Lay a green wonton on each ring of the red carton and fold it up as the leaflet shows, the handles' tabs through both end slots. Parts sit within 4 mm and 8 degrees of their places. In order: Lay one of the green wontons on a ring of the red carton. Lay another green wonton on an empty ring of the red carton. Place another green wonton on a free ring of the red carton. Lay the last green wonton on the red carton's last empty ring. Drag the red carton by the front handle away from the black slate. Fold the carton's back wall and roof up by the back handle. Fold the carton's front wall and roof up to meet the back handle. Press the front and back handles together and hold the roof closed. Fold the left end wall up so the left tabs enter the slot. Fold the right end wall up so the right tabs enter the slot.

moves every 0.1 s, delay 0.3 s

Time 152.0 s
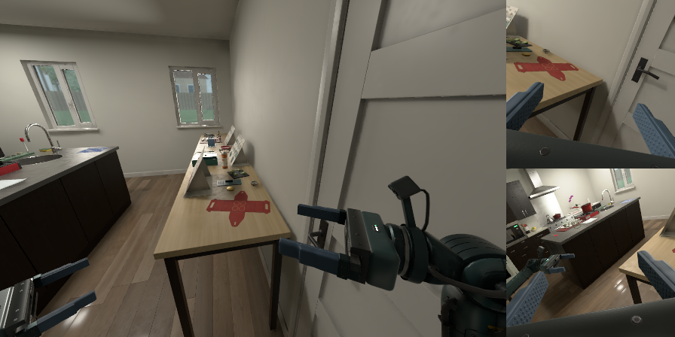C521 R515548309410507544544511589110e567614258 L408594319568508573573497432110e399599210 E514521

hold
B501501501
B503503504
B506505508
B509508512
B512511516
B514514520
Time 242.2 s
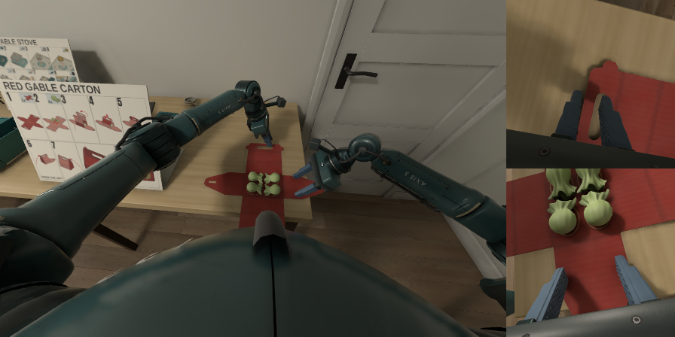C550 R533614326442581503505500600059e615574268 L517614374537593503491506401022e448562315 E505550

L501500500500500501496
hold
L500501500500500500500
L499501501500500500496
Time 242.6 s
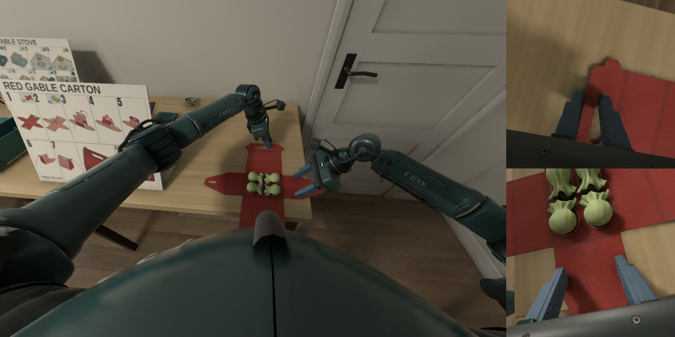C550 R533614326442581503505500600059e615574268 L517615374536593503491506401022e449562315 E505550

hold
L501500500500500500496
hold
L501501501500500499496
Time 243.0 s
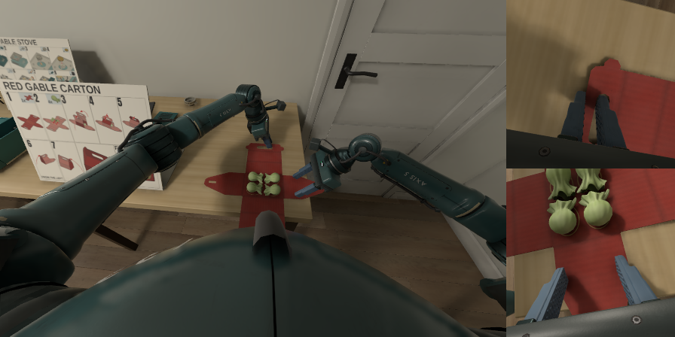C550 R533614326442581503505500600059e615574268 L517615374536593503491506401014e449562315 E505550

L501499501501500499500
L501492500507500499500
R500506500 L501485499514500499500
L500483498516500499500
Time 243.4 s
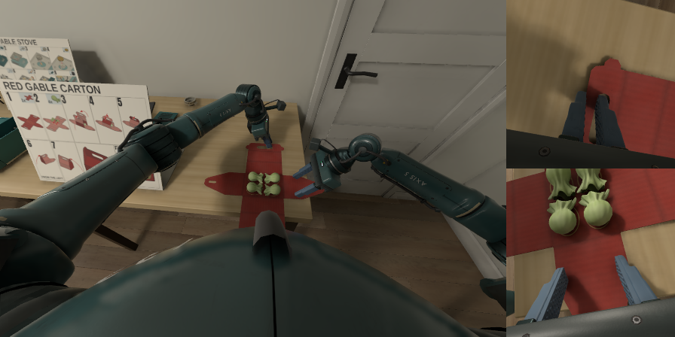C550 R533614326442581503506500600059e615574268 L517615374536593503491507401013e448562315 E505550

L500483497516500499500
L499484496517500499500
L499485495517500498500
L499485494516500498500
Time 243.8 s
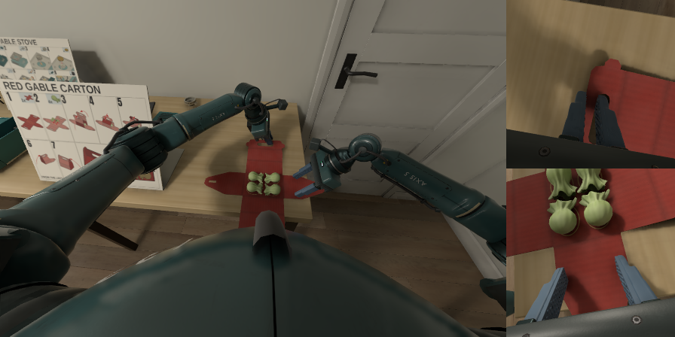C550 R533614326442581503506500600059e615574268 L517609373537590522492527404013e436563315 E505550

L499484493516500499500
L499484492516500499500
L499483490517500499500
L499482488517500499500
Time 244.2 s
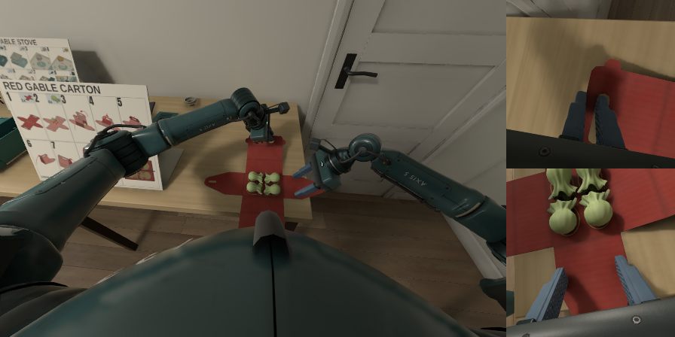C550 R533614326442581503505500600059e615574268 L517602370540580545493552415013e427564313 E505550

L499481485516500499500
L498482483516501499500
L498484483515501499514
L499491490508500500500
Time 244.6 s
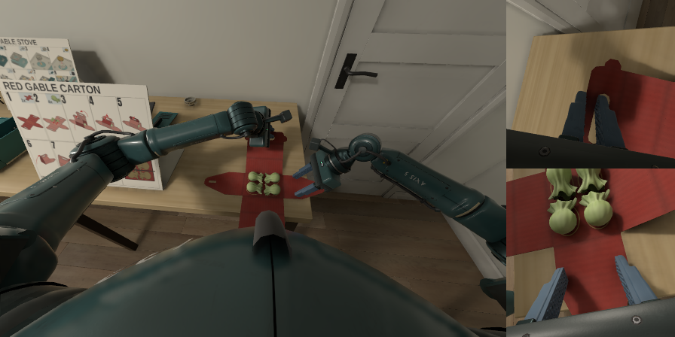C550 R533614326441581503505500600059e615574268 L517594365541565564494572431013e421566310 E505550

L501497497502500500500
hold
L500501501
hold
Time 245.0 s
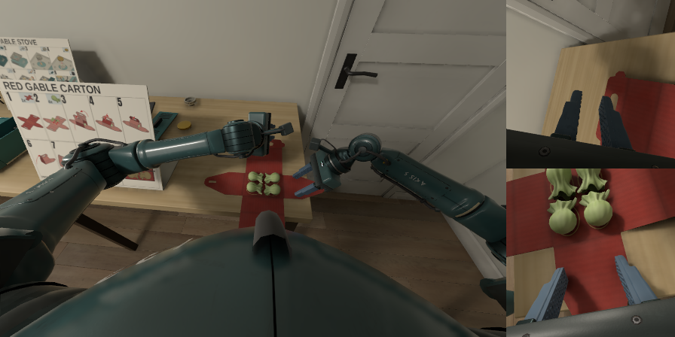C550 R533614326442581503505500600059e615574268 L516588360542552574495583445027e419568309 E505550

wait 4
L500501501
hold
hold
L501504503493500500507
L502507504486500500514
